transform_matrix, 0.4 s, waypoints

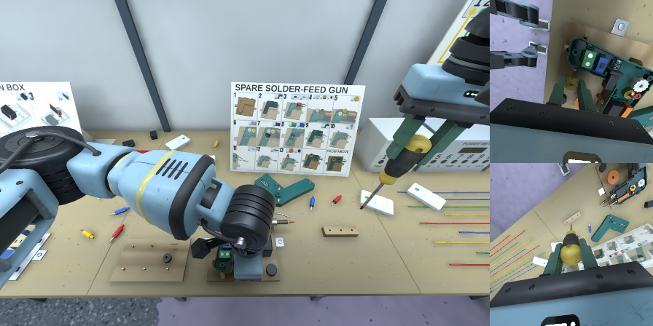R 420 -263 302, -1 1 -100, 34 94 0, 31. L 338 -5 44, 0 1 -100, 100 0 0, 24. Base. Head 0 45. Camera 201 0 499, 71 0 -71, 0 -100 0
right matrix: -0.942 0.335 -0.009 0.420 0.335 0.942 0.007 -0.263 0.011 0.003 -1.000 0.302; gripper: 0.031
left matrix: -0.005 1.000 0.004 0.338 1.000 0.005 0.010 -0.005 0.010 0.004 -1.000 0.044; gripper: 0.024
base: 0.000 0.000 0.000
head: -0.002 0.786

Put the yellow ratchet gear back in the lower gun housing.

right gripper: 0.000
left matrix: -0.005 1.000 0.001 0.368 1.000 0.005 0.012 -0.004 0.012 0.001 -1.000 0.089; gripper: 0.021
head: -0.001 0.784
